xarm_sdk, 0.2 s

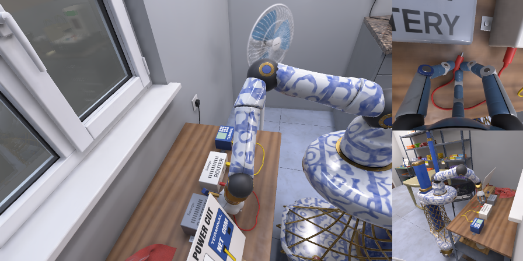R 477 217 15, 27 -14 -95, -44 -90 1, 10, tips 0 -15 146, 10 8 145, -7 7 145. Base. Camera 331 585 771, 36 -67 -65, -93 -34 -16
arm.set_servo_cartesian([476.7, 217.3, 15.2, 179.3, -17.7, -25.9])
arm.set_gripper_position(57)
arm.move_thumb(0.0, -14.9, 146.3)
arm.move_index(10.4, 8.0, 145.3)
arm.move_middle(-7.4, 7.3, 145.1)
base.move(0.0, 0.0, 0.0)

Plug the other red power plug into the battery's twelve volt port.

arm.set_servo_cartesian([476.5, 215.8, 9.0, 179.0, -17.6, -25.8])
arm.set_gripper_position(193)
arm.move_thumb(0.0, 19.5, 122.8)
arm.move_index(-24.1, -14.0, 111.6)
arm.move_middle(25.6, -14.9, 110.8)
base.move(0.1, 0.0, 0.0)
